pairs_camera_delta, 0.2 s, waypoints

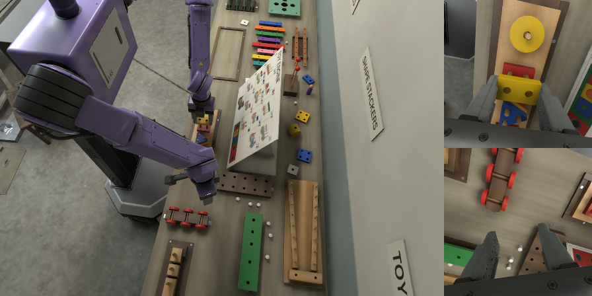R -55 139 839, -1 50 87, -35 -81 46, 56. L -75 -111 1059, -1 50 87, 99 13 -6, 53. Base. Camera 950, 1 -50 -87

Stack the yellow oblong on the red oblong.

L: position x=-1 y=+3 z=+6 grip=-10
